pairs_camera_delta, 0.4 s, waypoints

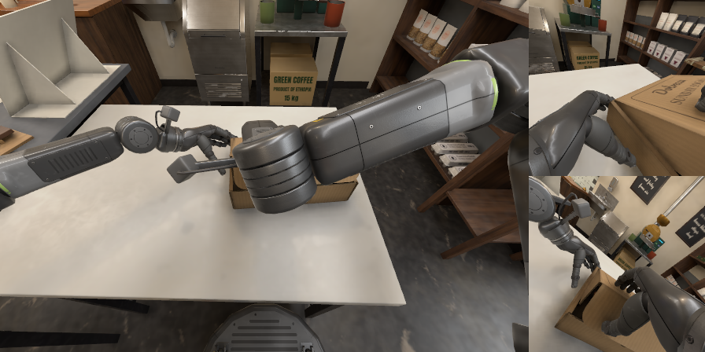R -19 -33 421, -3 36 93, -9 -93 36, 72, tips 14 2 124, 21 88 126, 4 89 125, -13 89 121, -27 91 108. L -96 -58 559, 69 58 43, -25 75 -61, 96, tips 15 12 123, 21 -108 124, 4 -106 125, -12 -107 122, -27 -101 104. Base. Head 0 43. Camera 425, 0 -63 -78

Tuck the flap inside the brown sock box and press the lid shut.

R: position x=-2 y=-11 z=+21 rotation rx=-2.7 ry=+0.3 rz=+0.1 grip=-13 thumb thumb_x=+0 thumb_y=+5 thumb_z=+1 index index_x=+0 index_y=-1 index_z=+0 middle middle_x=+0 middle_y=+0 middle_z=+0 ring ring_x=+0 ring_y=-3 ring_z=+0 little little_x=+0 little_y=-4 little_z=+1 | L: position x=+1 y=+1 z=+0 rotation rx=+0.0 ry=+0.0 rz=+0.1 thumb thumb_x=+0 thumb_y=+0 thumb_z=+0 index index_x=+0 index_y=+3 index_z=+1 middle middle_x=+0 middle_y=+0 middle_z=+0 ring ring_x=+0 ring_y=+1 ring_z=+0 little little_x=-1 little_y=-4 little_z=-2
